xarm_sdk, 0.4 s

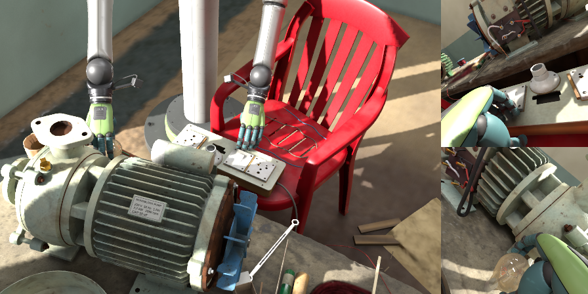R 685 -221 614, 15 2 -99, 99 6 15, 66, tips 15 7 125, 23 88 125, 6 88 125, -10 40 65, -21 39 59. L 532 159 503, 24 -19 -95, -96 6 -26, 33, tips 15 -22 124, 21 -70 125, 4 -72 124, -12 -72 121, -28 -74 109. Camera 1549 82 1563, -68 1 -73, -1 100 2
right.set_servo_cartesian([685.1, -221.0, 613.6, 171.6, -0.5, 93.5])
right.set_gripper_position(583)
right.move_thumb(14.9, 7.4, 124.6)
right.move_index(23.5, 88.4, 125.5)
right.move_middle(5.9, 88.2, 125.3)
right.move_ring(-9.9, 40.3, 64.9)
right.move_little(-21.4, 39.3, 59.0)
left.set_servo_cartesian([532.3, 159.0, 503.0, -164.8, -9.9, -96.5])
left.set_gripper_position(296)
left.move_thumb(15.1, -22.3, 124.2)
left.move_index(20.9, -69.7, 125.0)
left.move_middle(4.5, -71.7, 124.0)
left.move_ring(-12.4, -72.4, 121.5)
left.move_little(-27.5, -74.5, 109.3)

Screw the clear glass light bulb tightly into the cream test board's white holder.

right.set_servo_cartesian([685.2, -220.7, 613.0, 171.7, -0.4, 93.5])
right.set_gripper_position(519)
right.move_thumb(14.9, 10.2, 124.6)
right.move_index(23.5, 83.2, 125.5)
right.move_middle(5.9, 82.9, 125.3)
right.move_ring(-9.9, 40.3, 65.9)
right.move_little(-21.6, 39.5, 59.9)
left.set_servo_cartesian([527.5, 161.4, 495.3, -165.8, -9.9, -96.2])
left.set_gripper_position(317)
left.move_thumb(15.2, -22.0, 124.3)
left.move_index(20.9, -72.6, 125.6)
left.move_middle(3.6, -72.5, 126.2)
left.move_ring(-12.5, -72.7, 121.7)
left.move_little(-27.3, -74.9, 109.3)
